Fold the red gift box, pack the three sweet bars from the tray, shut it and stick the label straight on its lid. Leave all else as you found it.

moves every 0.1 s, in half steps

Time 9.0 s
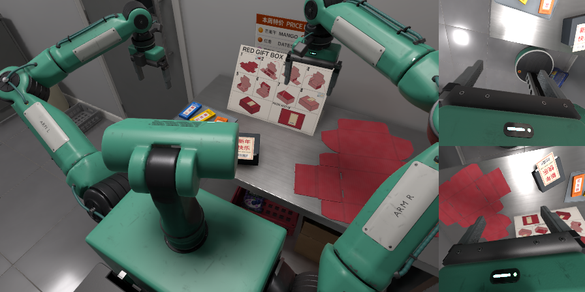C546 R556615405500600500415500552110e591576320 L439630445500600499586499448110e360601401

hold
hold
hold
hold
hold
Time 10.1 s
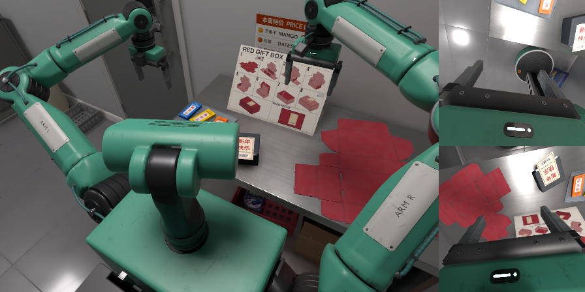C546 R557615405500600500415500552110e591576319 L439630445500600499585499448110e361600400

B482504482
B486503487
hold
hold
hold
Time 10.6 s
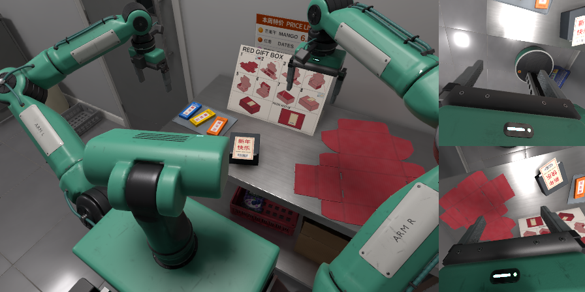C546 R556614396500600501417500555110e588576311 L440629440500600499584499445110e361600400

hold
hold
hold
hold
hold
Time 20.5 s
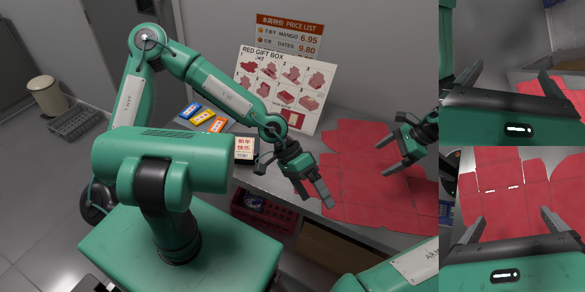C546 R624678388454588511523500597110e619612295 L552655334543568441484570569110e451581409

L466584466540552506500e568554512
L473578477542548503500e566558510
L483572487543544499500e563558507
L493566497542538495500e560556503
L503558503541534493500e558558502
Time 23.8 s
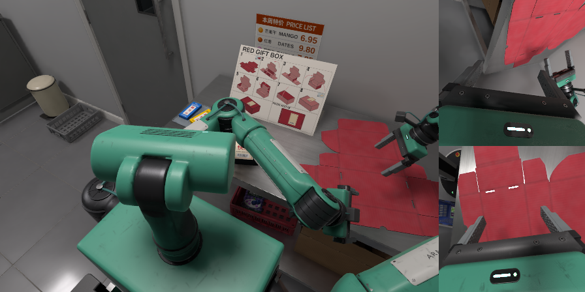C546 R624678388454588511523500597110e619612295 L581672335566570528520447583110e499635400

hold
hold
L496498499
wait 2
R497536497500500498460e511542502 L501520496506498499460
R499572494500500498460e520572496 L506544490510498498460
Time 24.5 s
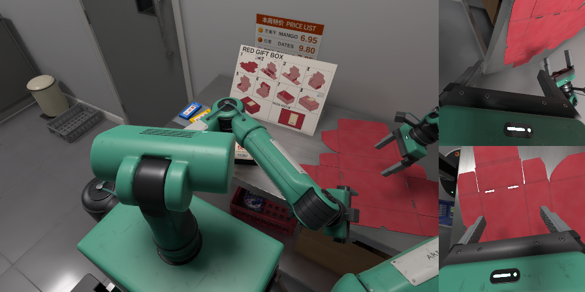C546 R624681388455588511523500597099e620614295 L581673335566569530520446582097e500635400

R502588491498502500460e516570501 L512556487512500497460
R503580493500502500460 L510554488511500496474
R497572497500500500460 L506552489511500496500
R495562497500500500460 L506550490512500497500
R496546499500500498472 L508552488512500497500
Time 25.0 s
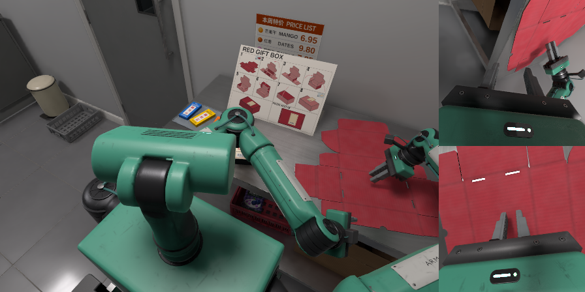C546 R625702387454588511524500597007e623628295 L584688332568563537518437575050e505640393

R498528498 L508550488510500498500
R498516498 L503530493506500499500
R498514498
R496514499500500500500
hold
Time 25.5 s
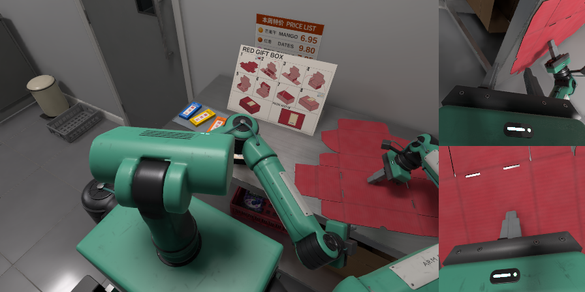C546 R625706387455588511524500597000e623630295 L585695330569561540517433572050e507643390

hold
hold
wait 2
L500498502
hold
hold
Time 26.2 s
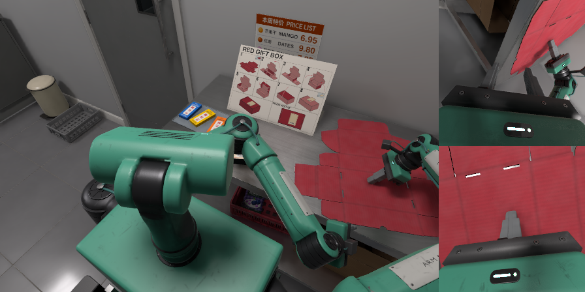C546 R625706387454588511524500597000e623630296 L585695331569561540517433572050e507643390

hold
R486512485 L498524500502500500500
R477512470 L500550502506500499500
R470512457e508492463 L500560500508500498500
R467512452e507490468 L498554498505500497500
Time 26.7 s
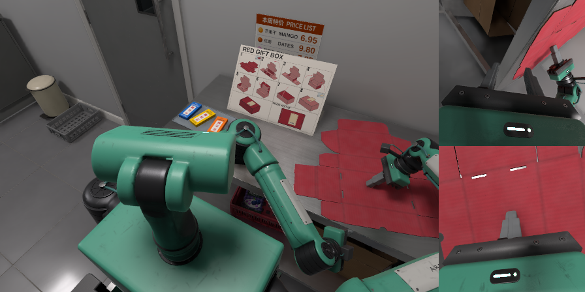C546 R622706382455589512524499597000e624628290 L586706331569558543517430569050e508646388

R465512450 L496532499503500497500
R468512456
R477512468
hold
L498500500
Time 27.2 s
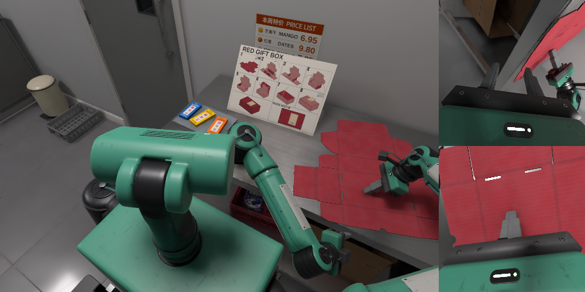C546 R618706376455589512524499597000e625626282 L585708331570557543516429569050e509649387

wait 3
L498498498
hold
L498498498
hold
hold
R480512474
R468512454 L498498498500500502500
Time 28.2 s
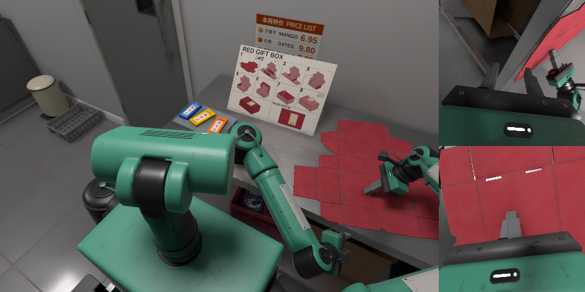C546 R617706375455588512524499597000e626626281 L585708331570557543516429569050e509649387

R461512443e509520447
R463512444e508522451 L498496498500500500500
R474512463
hold
hold
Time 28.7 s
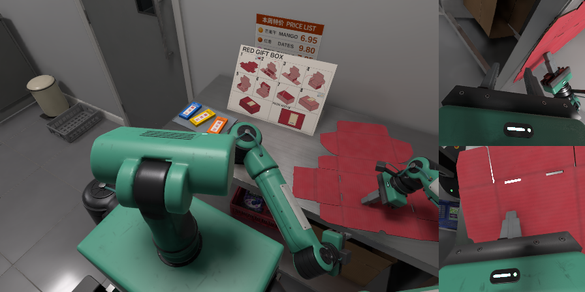C546 R611706365455589513524498597000e627628271 L585708331569558543517429569050e509649387

hold
R498480509498500500500
R508452527500502498500
R530438545503504493500
R554448550504508489500e492478541
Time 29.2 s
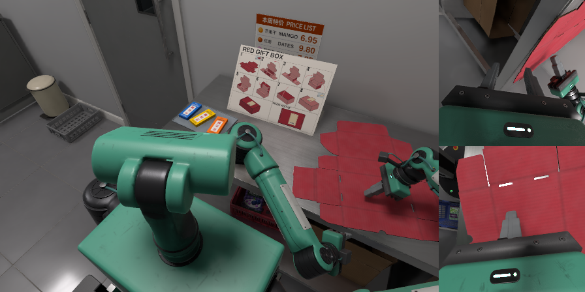C546 R615699371457589513525498597000e626625274 L585708331569558543517429569050e509649387

R579470555504514483500e491482545
R598492557505518476500e492494547
R606502555507520474500e493504553
R608502556507520474500e488502558
R608500556507520474500
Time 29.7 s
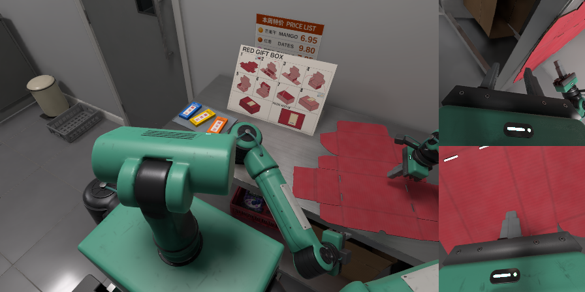C546 R641696386478595523539487591000e624623287 L586708331569558543517429569050e509649387

R606498557509520474500
R608500556509520474500
R608500554507520474500
R606504553507520474500
R594510549507518474500
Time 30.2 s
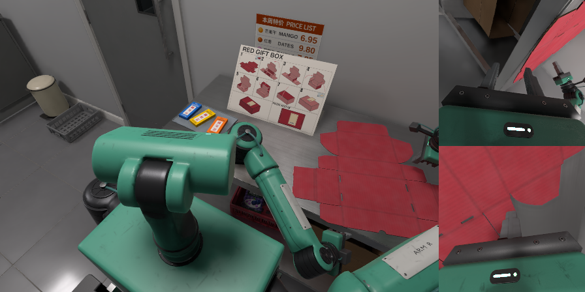C546 R670696401503595530550472582000e619629306 L586708331569558543517429569050e509649387

R562532532504512481500
R528550514
R509544502501502496500
R500526498
R495514497
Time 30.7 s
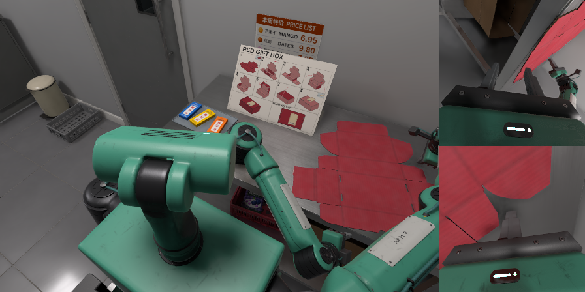C546 R679706406513594532552466578000e614639316 L586708331569558543517429569050e509649387

R495514497
hold
hold
hold
R486502485
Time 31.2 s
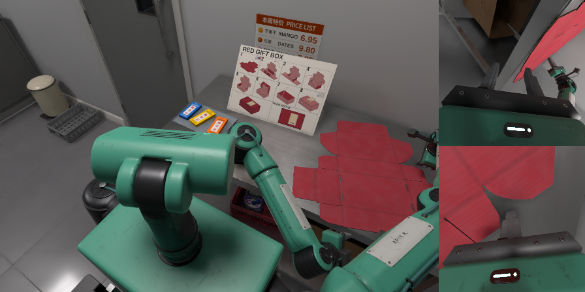C546 R679707406514594532552466578000e614640316 L585708331569558543517429569050e509649387

R477502470e523472456
R473502461
R473504459
R473504461
R473504461e519500453
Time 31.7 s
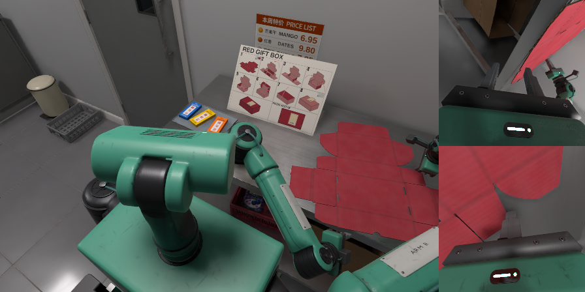C546 R674707398514594532552465578000e620631302 L585708331569558543517429569050e509648387

R473504461e517500453
R473504461
R473504461
R473504461e512504459
R473504461e511508457
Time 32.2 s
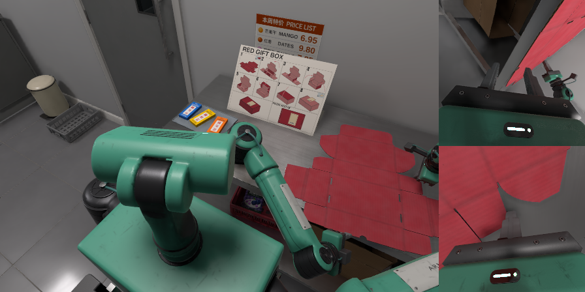C546 R669707390514593533552465578000e624629289 L585708331569558543517429569050e509648387

R476504464e508508463
R482504475e504506481
R489504488e500502498
Re499504506
hold
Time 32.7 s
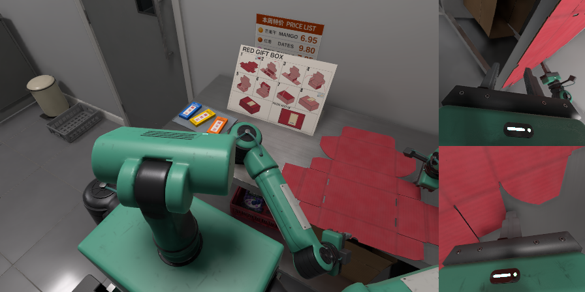C546 R665707385514593533552465578000e626628283 L585708331569558543517429569050e509649387

hold
R496466499 L481498506500504500500
R489432498498500502500 L465498516500508502500
R448430497499496513500 L456498522500512502500
R399460487495490526500 L455498520500512502500
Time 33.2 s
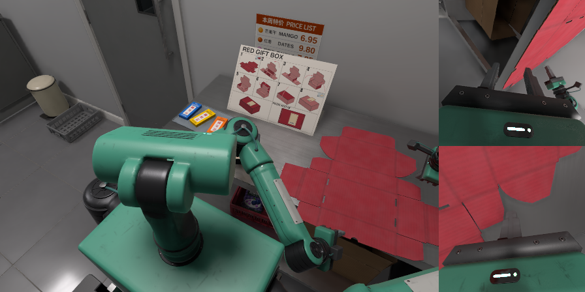C546 R661698384510594532552468579000e625625280 L580708334571559539521429568050e505647393

R373482482495486534500e502494481 L457498519503510503500
R367492480494486538500 L459498519503510503500
R360494479494486538500 L459498517500512502500
R360496479494486538500 L461498519500510502500e472482533
R362500479492486539500 L474498512
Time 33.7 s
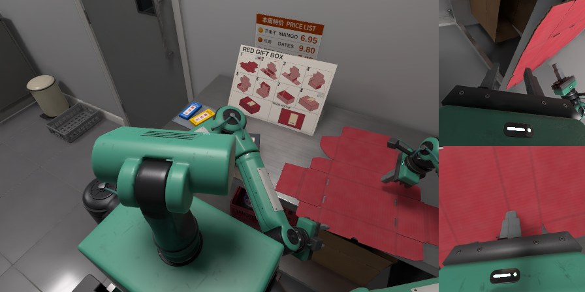C546 R626695379476594526549489587000e626625274 L569708339573560533530429564050e498643402

R375508480493486534500
R417534485497490523500e503524505 L498500498
R461556492498496511500e503526512
R487548497e501520516
R496530499 L498498500500502500500
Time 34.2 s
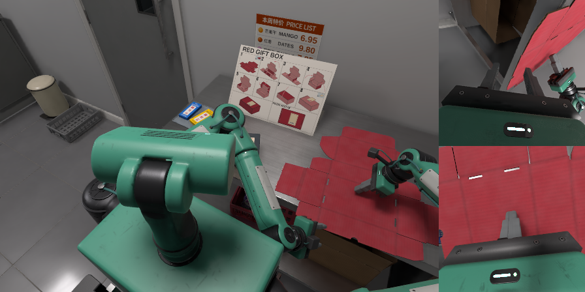C546 R609704376458589520544500590000e627630275 L568708339573561533530429564050e497643403

R496518499
R496514499 L496498499
R498510498
hold
hold
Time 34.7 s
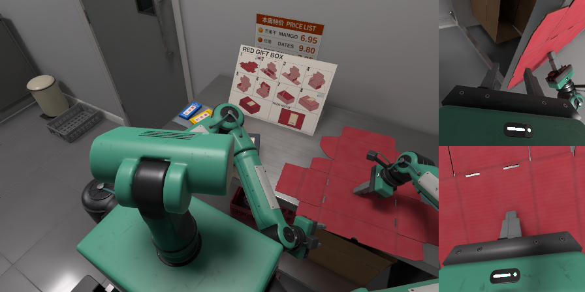C546 R609706376458589521544499590000e627631275 L568708339573561532531429564050e497642403

hold
hold
L511506522
L524510544
L526506554
L523496548
